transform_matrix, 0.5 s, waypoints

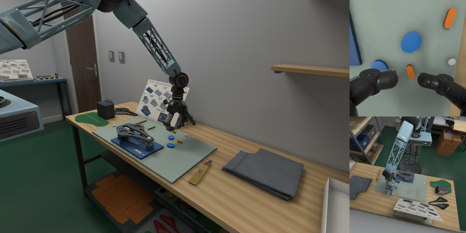R 746 -243 87, -2 0 -100, 97 -22 -2, 27, tips 0 -26 158, 30 124 157, 0 24 160, -30 124 157. Base. Camera -36 -726 514, 79 50 -36, 55 -84 4
matrix: 0.223 0.975 -0.017 0.746 0.975 -0.223 0.003 -0.243 0.000 -0.018 -1.000 0.087; gripper: 0.027; thumb: 0.000 -0.026 0.158; index: 0.030 0.124 0.157; middle: 0.000 0.024 0.160; ring: -0.030 0.124 0.157
base: 0.000 0.000 0.000

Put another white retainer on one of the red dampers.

matrix: 0.120 0.993 -0.005 0.834 0.993 -0.120 0.000 -0.265 0.000 -0.005 -1.000 0.039; index: 0.030 0.124 0.158; middle: 0.000 0.023 0.160; ring: -0.030 0.125 0.157
